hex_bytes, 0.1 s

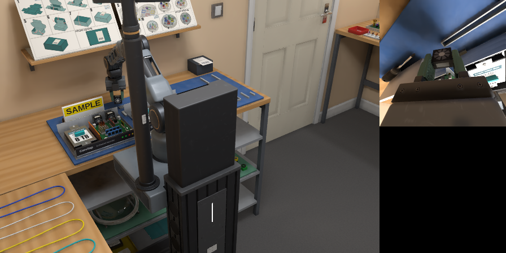R -386 867 1722, -1 100 1, 99 0 14, 39. Base. Camera 1810, -1 52 85, 100 2 0

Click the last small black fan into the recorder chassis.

7EE9277B6809804762B2C800800800
